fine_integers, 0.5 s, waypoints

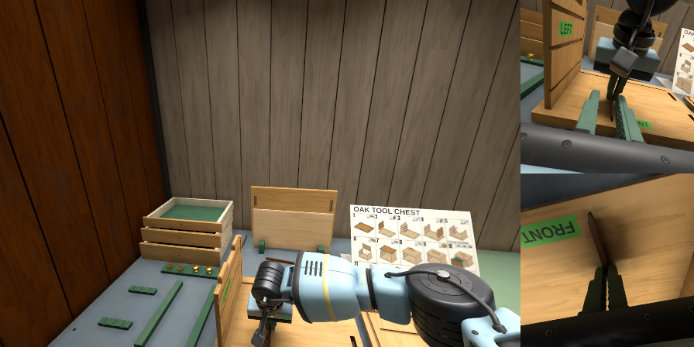R 567 -65 44, 26 -5 -96, 19 98 0, 5. L 449 -16 99, 98 -20 -6, -20 -98 0, 22. Base. Head -4 17. Camera 144 -7 618, 95 -7 -29, -7 -100 0
56736,-6538,4393,2705,28640,-405,500,44894,-1561,9912,21780,-2251,20561,2201,0,0,0,-716,2963

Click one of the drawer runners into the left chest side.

56818,-6274,9213,2915,28387,1316,43,44507,3901,14909,22257,-2232,20024,4004,6,-2,0,-710,2961
